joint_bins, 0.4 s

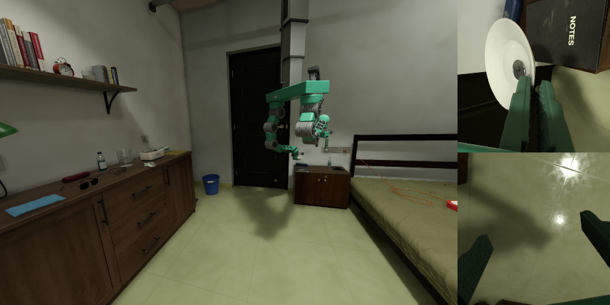R joints -36 -39 89 64 118 151 154, 329 1 864, 0 0 -100, 0 -100 0, 104. L joints 19 -33 25 87 136 43 124, 402 460 621, 54 54 -65, -46 -45 -76, 10. Torso joints 207. Base. Camera -835 -1279 1169, 21 96 -21, 97 -22 -5

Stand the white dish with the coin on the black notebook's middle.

128 127 132 126 125 131 125 255 128 128 127 131 129 130 125 0 103 128 128 128
